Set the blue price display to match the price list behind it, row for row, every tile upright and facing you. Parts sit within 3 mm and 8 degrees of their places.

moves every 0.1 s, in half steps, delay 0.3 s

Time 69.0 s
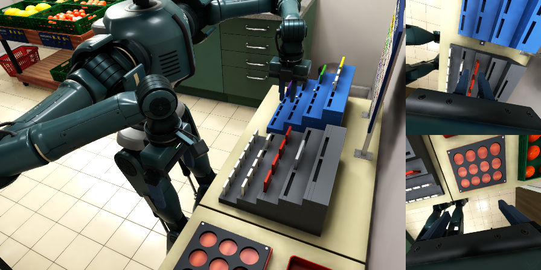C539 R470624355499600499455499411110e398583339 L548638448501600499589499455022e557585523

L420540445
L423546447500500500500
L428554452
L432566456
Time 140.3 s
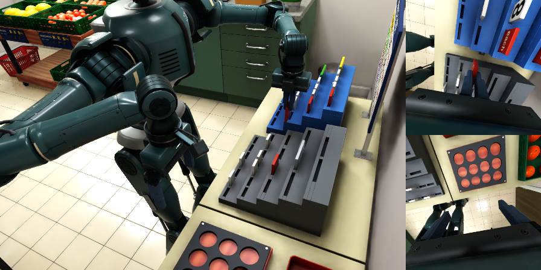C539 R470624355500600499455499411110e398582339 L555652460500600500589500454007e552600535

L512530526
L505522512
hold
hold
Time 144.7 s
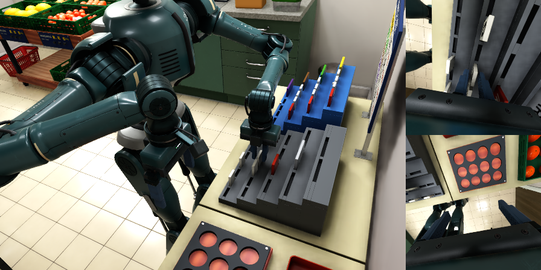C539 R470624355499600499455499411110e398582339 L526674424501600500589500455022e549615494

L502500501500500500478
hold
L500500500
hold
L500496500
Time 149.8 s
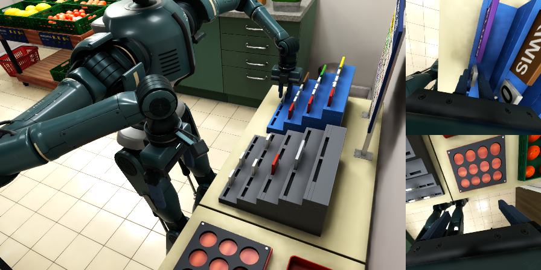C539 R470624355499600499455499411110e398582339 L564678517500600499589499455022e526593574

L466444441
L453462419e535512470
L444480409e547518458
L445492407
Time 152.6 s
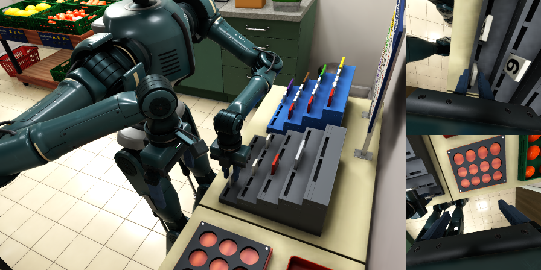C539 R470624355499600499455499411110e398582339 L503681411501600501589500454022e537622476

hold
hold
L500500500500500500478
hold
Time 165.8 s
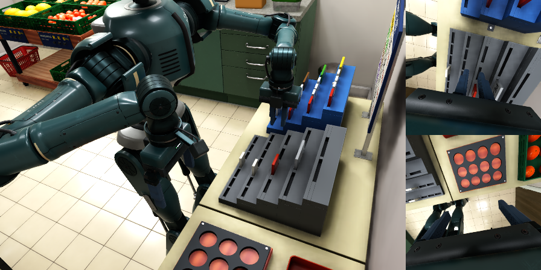C539 R470624355499600499455499411110e398582339 L540650434501600501589500454022e555604509

L485548426
L490564453
L496566480
L500554496
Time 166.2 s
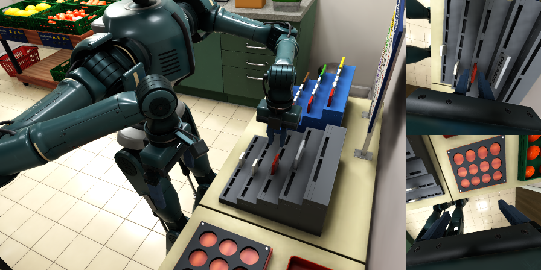C539 R470624355499600499455499411110e398582339 L536653413501600501589500454022e551604488

L502538501
L500520500
hold
L500500500
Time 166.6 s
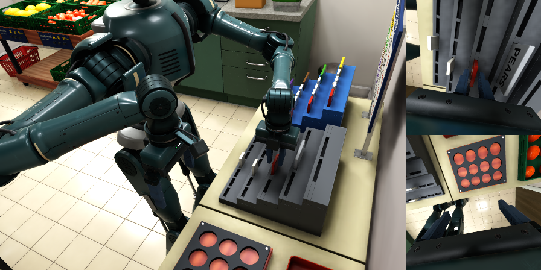C539 R470624355499600499455499411110e398582339 L535666409501600501589500454022e547609482

hold
L502500501499500502478
hold
L500500500500500500500
hold
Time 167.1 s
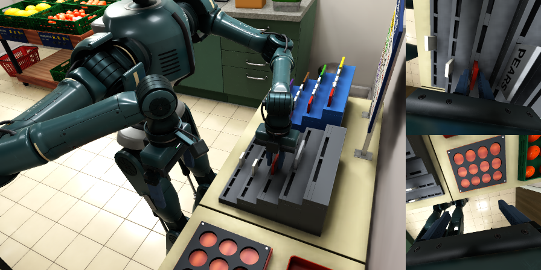C539 R470624355499600499455499411110e398582339 L535667409501600500589500454022e546610482

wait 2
L500498500
L500482500
L501464503
L502442510
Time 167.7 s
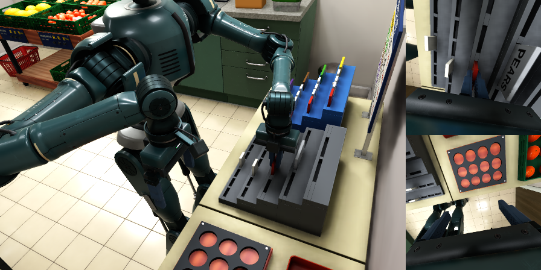C539 R470624355499600499455499411110e398582339 L535667409500600500589500454007e546610482

L505428522
L510432552
L514452580
L517478597
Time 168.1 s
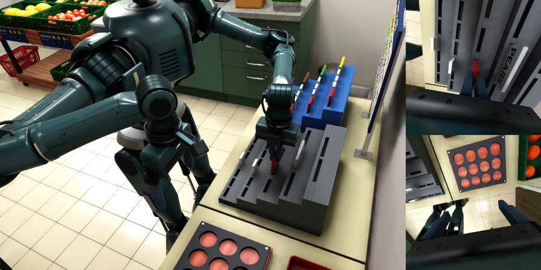C539 R470624355499600499455499411110e398582339 L535660410501600500589500454007e548607483

L518500604
L518518604
L519526603
L518530604
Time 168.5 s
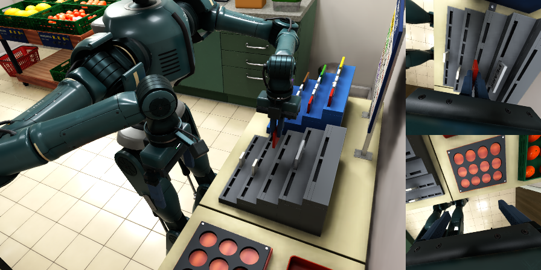C539 R470624355499600499455499411110e398582339 L538649425501600500589499454007e554602498

L518530604
L517530602501498498500
L517532602
L517534597
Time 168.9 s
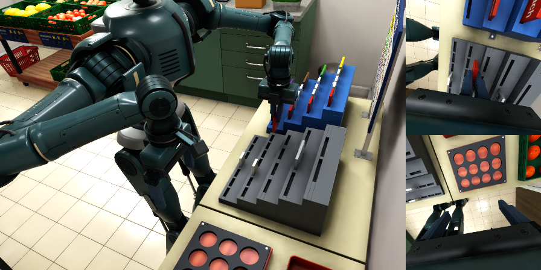C539 R470624355500600499455499411110e398582339 L542654448501600500589500454007e554604522

L517538593
L514542576
L510544556
L505542531
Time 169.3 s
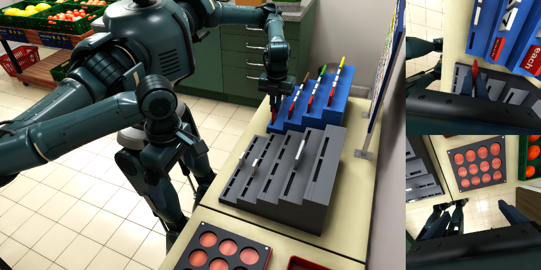C539 R470624355500600499455499411110e398582339 L545661470501600500589499455007e548603545

L502536514
L501520503
hold
hold
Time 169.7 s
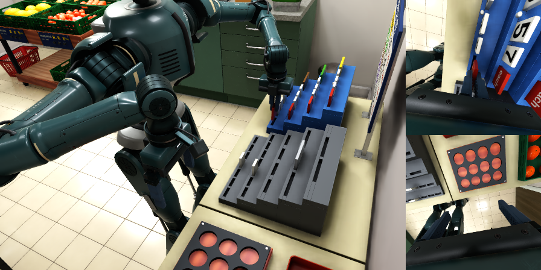C539 R470624355500600499455499411110e398582339 L547670483501600500589499455007e541603556

hold
L499510502
L499524502
L499530502
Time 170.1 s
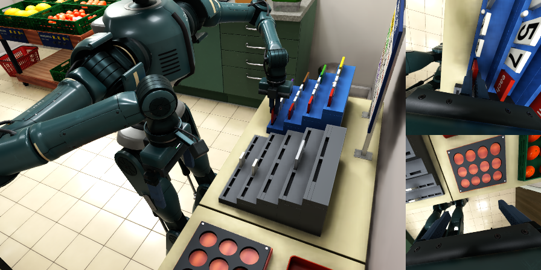C539 R470624355499600499455499411110e398582339 L548673483501600500589499455007e541603556

L500530500
L500518500
hold
L500500500
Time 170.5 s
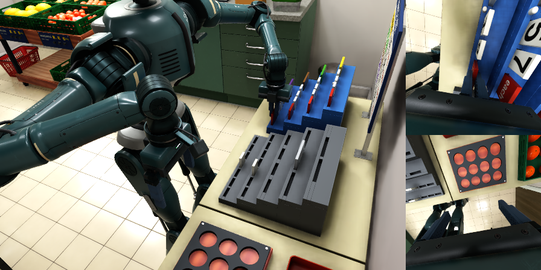C539 R470624355499600499455499411110e398582339 L547677484501600500589499455007e541605556

hold
L500500500500500500515
hold
hold
hold
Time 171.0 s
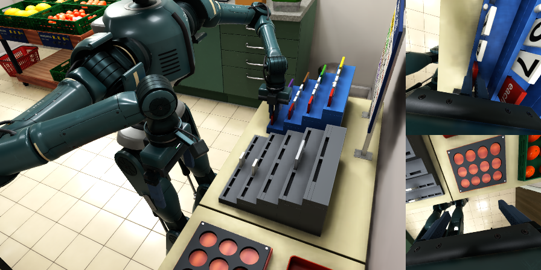C539 R470624355499600499455499411110e398582339 L548679484501600500589499455007e541606556

L500498500
L500486500
L502470501
L501454503500504500500
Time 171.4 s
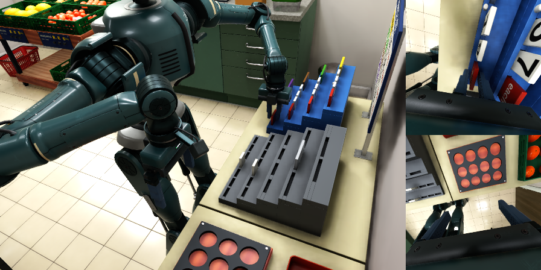C539 R470624355499600499455499411110e398582339 L547679484501600500589499455022e541606556

L501442507501510498500
L509434522500526496500
L513432542501542494500
L517436557500552491500
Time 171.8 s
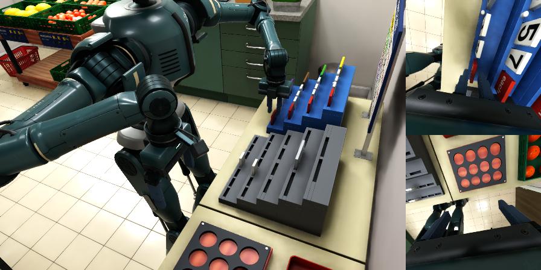C539 R470624355499600499455499411110e398582339 L548671484501600500588499453022e541604557

L520442565501558489500
L520452568501562489500
L521458570502564487500
L520464565502562487500
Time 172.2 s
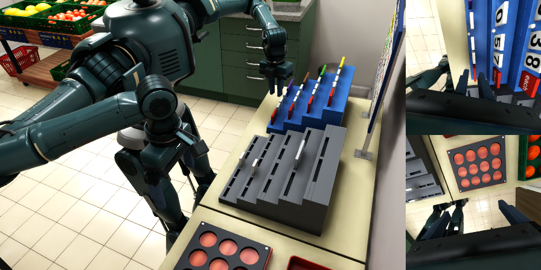C539 R470624355499600499455499411110e398582339 L551657494507600499568494427022e535595566

L515470556501560489500
L513478542502550492500
L511484532501536494500
L505492518502518496500
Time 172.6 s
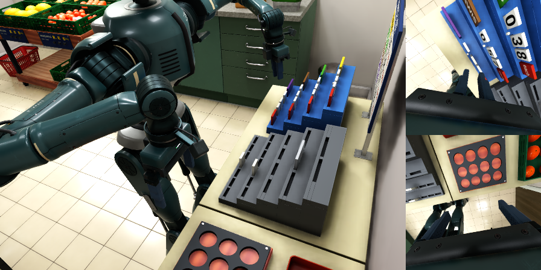C539 R470624355499600499455499411110e398582339 L554648508514599495528491404022e520585579

L502498505501506498500
L500500500500502500500
hold
hold
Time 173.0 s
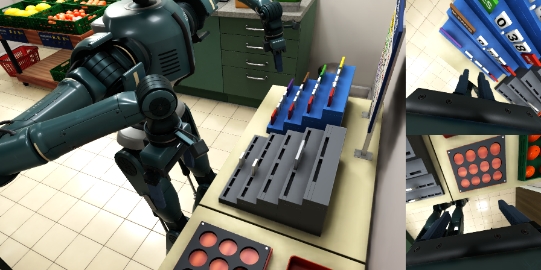C539 R470624355499600499455499411110e398582339 L556645514517598492505491401022e511581583

hold
hold
hold
hold
